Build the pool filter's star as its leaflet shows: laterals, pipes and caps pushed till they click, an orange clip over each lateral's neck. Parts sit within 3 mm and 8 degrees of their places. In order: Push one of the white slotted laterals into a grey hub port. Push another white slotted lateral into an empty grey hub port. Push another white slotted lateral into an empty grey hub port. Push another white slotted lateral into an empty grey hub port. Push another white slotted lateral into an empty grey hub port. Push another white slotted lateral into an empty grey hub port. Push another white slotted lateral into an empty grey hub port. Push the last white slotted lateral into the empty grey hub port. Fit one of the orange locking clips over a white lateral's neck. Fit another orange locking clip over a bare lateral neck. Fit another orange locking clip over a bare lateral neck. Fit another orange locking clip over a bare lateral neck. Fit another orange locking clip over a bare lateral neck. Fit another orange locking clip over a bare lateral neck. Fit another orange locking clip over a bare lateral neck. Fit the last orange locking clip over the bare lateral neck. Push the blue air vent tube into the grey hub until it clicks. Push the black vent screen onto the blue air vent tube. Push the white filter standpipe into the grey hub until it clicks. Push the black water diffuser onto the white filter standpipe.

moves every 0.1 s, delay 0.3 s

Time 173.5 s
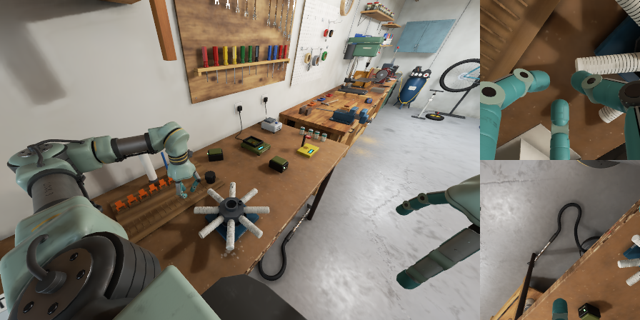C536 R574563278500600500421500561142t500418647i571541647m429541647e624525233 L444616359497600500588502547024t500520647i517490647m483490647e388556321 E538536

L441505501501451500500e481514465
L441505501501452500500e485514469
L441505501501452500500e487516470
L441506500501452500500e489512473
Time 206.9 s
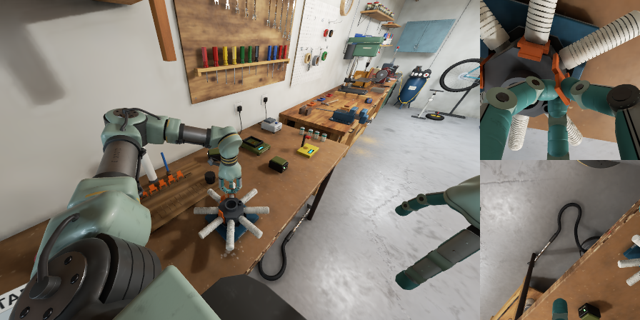C536 R574563278500600500421500561142t500418647i571541647m429541647e624525233 L489623367501600500497500600000t500509645i505495644m496495645e423545347 E538536

L500507498
L500507498
L500506499
L500507499
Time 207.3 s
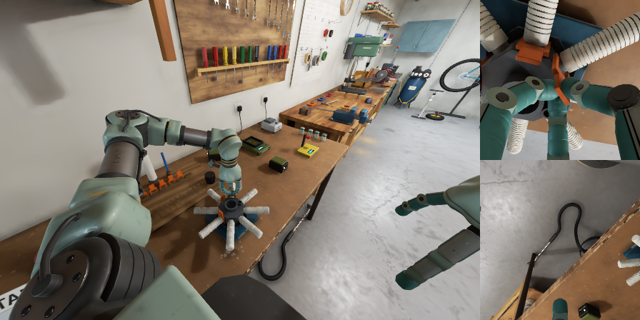C536 R574563278500600500421500561142t500418647i571541647m429541647e624525233 L489626367501600500497500600000t500509645i505495644m496495645e423546348 E538536

L500507499
L500507498
L500506498
L501504498
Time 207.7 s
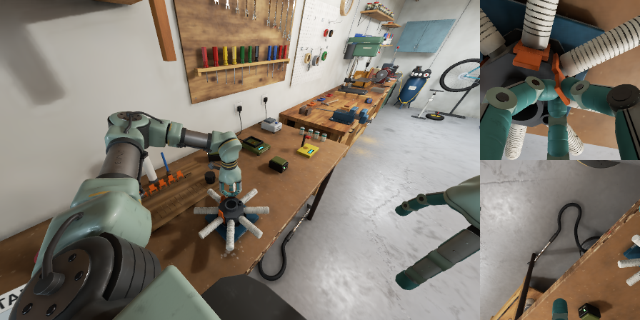C536 R574563278500600500421500561142t500418647i571541647m429541647e624525233 L489628367501600500497500600000t500509645i505495644m496495645e424547348 E538536

hold
hold
hold
Lt500473481i470519470m530520469
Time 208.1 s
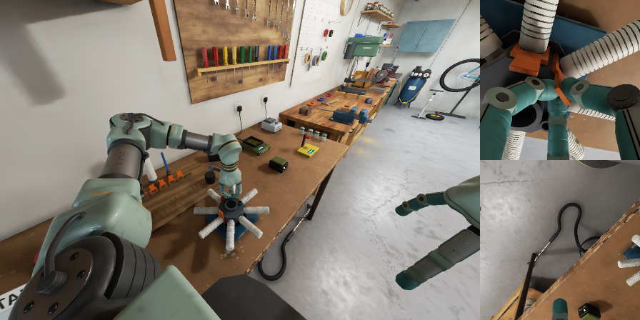C536 R574563278500600500421500561142t500418647i571541647m429541647e624525233 L489630367501600500497500600000t500509645i505495644m496495644e424548348 E538536

Lt500488493i486509490m514510489
Lt500501500i500500501m499500500
Lt500502500i501499500m499499500
Lt500503500i502499500m498499500
Li503499499m498499499
Lt500502499
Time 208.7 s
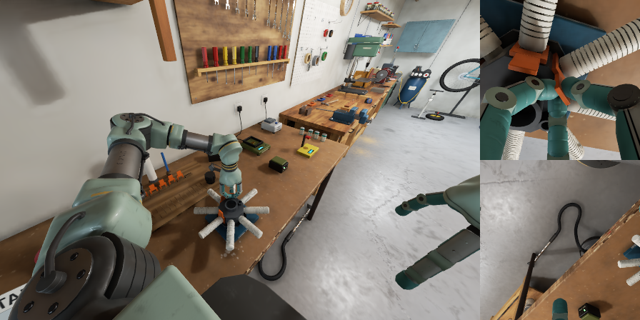C536 R574563278500600500421500561142t500418647i571541647m429541647e624525233 L489630367501600500497500600001t500510645i506494645m495494645e424548348 E538536

hold
Lt500501500m497499500
L499487499t500501501i503499501m495499501
L497474500t500505502i506498502m492498502
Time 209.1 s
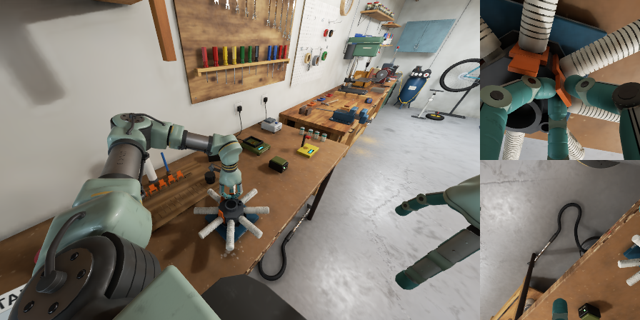C536 R574563278500600500421500561142t500418647i571541647m429541647e624525233 L489631367501600500497500600008t500513645i509493644m492493645e424548348 E538536

L485467508500498500500i507498502
L470470518501495500500t500504501m495498501
L452480529501489501500i503499501e472494486
L440488537502484502500
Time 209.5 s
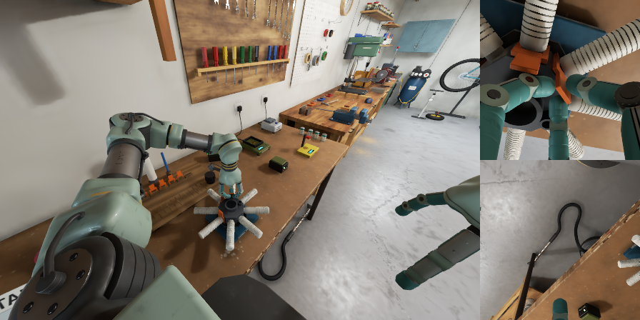C536 R574563278500600500421500561142t500418647i571541647m429541647e624525233 L489628367501600500497500600014t500516646i512492645m488492645e424548348 E538536

L432494542502479503500
L429498544503477503500
L428501544503476503500
L429503544504476503500
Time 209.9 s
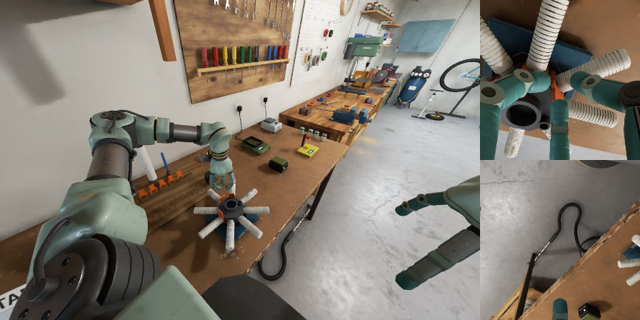C536 R574563278500600500421500561142t500418647i571541647m429541647e624525233 L478621374501600501488499599023t500519647i517490646m483490646e415545344 E538536

L429504544504476503500
L429505544504477503500
L428506544505477503500
L429507543505477502500
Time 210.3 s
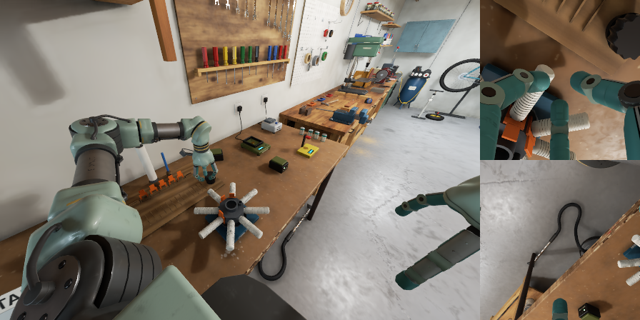C536 R574563278500600500421500561142t500418647i571541647m429541647e624525233 L457622388498600503465497594023t500519647i517490647m483490646e407548339 E538536

L433509540505478502500
L440510536504480502500
L452513529504485502500
L465517521
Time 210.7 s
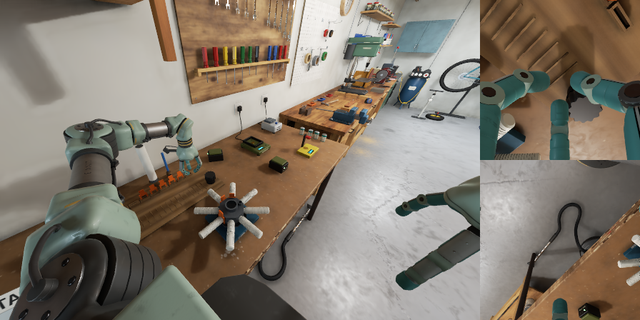C536 R574563278500600500421500561142t500418647i571541647m429541647e624525233 L435624401494600506444492582023t500519647i517490647m483490646e405551337 E538536

L478514512
L489509505
hold
hold
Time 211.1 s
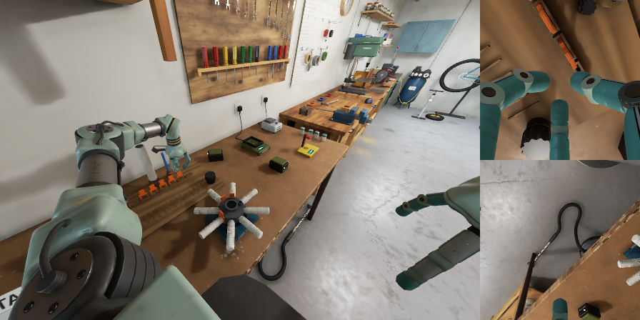C536 R575563278500600500421500561142t500418647i571541647m429541647e625525233 L419628412492599508430489570023t500519647i517490647m483490646e408553339 E538536

hold
hold
hold
L501498498
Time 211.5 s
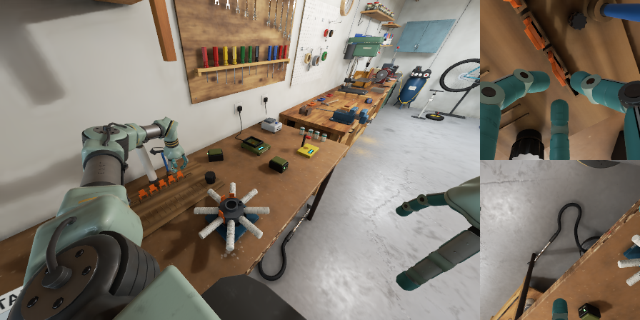C536 R575563278500600500421500561142t500418647i571541647m429541647e624525233 L416631413491599509429488570023t500519647i517490647m483490646e409554340 E538536

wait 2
L501503497
L501510497
L501516497
L501518498
L501516498500500499500
L501512498
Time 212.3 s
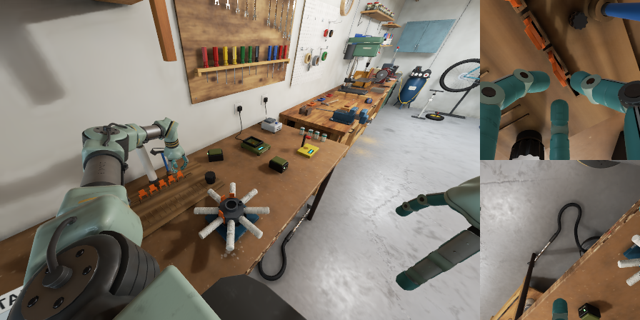C536 R574563278500600500421500561142t500418647i571541647m429541647e624525233 L416632413491599509429487570023t500519647i517490647m483490646e409554340 E538536

L501507498
L500503498500500500500
hold
Lt500496500i497502500m503502500
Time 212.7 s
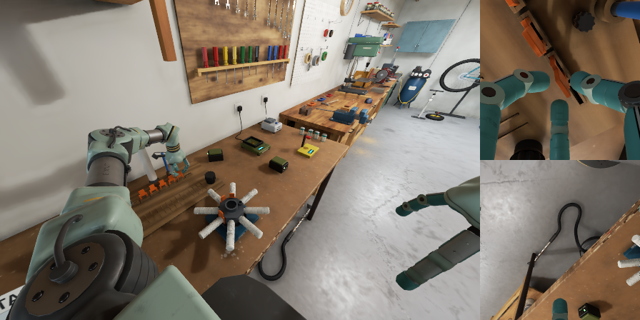C536 R574563278500600500421500561142t500418647i571541647m429541647e624525233 L416638413492599509429488570023t500519647i517490647m483490646e410557341 E538536

Lt500495500i496502500m504503500
Lt500495500i496503500
Lt500495500i496503500m504503500
Lt500495500i496503500m504502500
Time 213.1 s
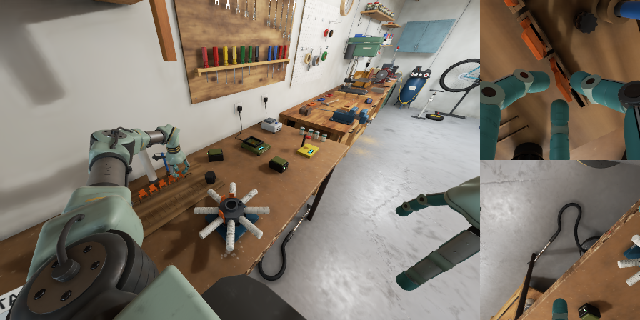C536 R574563278500600500421500561142t500418647i571541647m429541647e624525233 L416639413492599508429488570022t500519647i516491647m483490646e411557342 E538536

Lt500495500i495502500m504502500
Lt500499500i499500500m501500500
Lt500487492i484510489m516510489
Lt500475482i470518473m530519474
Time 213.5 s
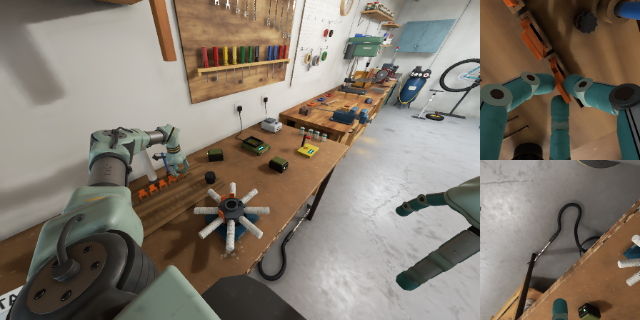C536 R574563278500600500421500561142t500418647i571541647m429541647e624525233 L416639413492599508429488570011t500512647i512494647m488493647e411557342 E538536

Lt500467474i464523461m536522462
Li467522463m532521465
L500497498t500470476i467522464
Lt500470477
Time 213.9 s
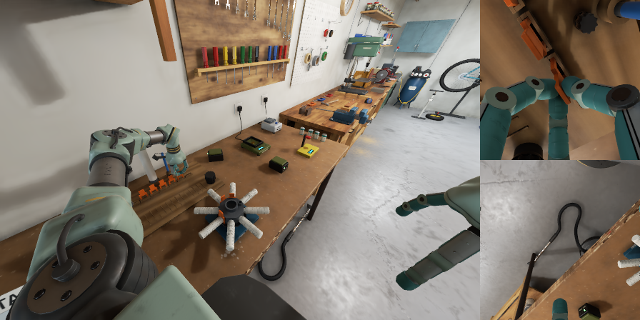C536 R574563278500600500421500561142t500418647i571541647m429541647e624525233 L416639413492599508429488570001t500510646i505494644m494494644e411557342 E538536

hold
hold
L500484498
L501471497
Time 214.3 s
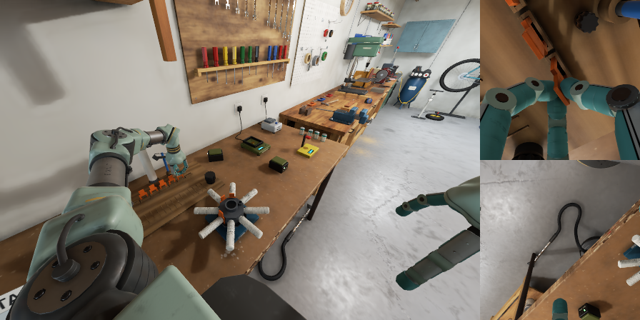C536 R574563278500600500421500561142t500418647i571541647m429541647e624525233 L416639413492599508429488570000t500509645i505494644m495494643e411557342 E538536

L508461491
L517460481500502500500
L531461466499506500500
L543463454498510500500
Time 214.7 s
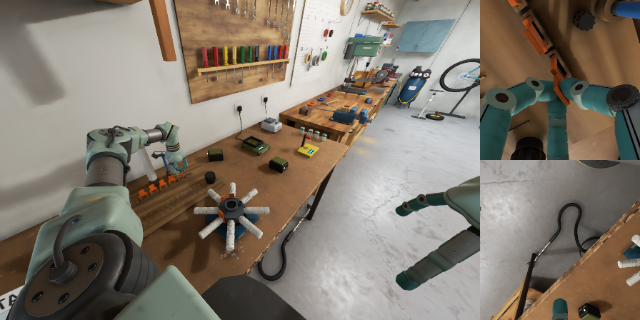C536 R574563278500600500421500561142t500418647i571541647m429541647e624525233 L416635413492599508429488570000t500508645i505494644m495494643e410556341 E538536

L552464446498514499500
L556464442497517499500
L558465440497518499500
L558466439497519499500
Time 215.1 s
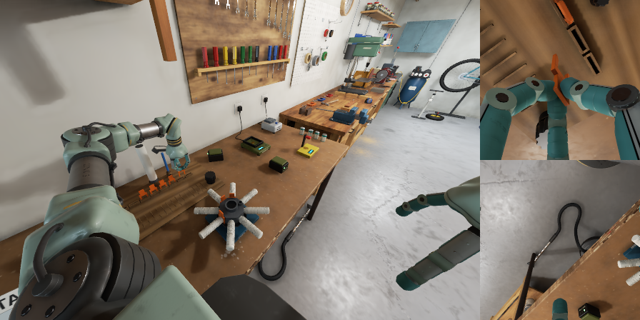C536 R575563278500600500421500561142t500418647i571541647m429541647e625525233 L425624404492599508433489574000t500508645i505494644m495494643e403552336 E538536

L559468438497519499500
L558469438497519498500e506489503
L559471438497520498500
L559474437496520498500
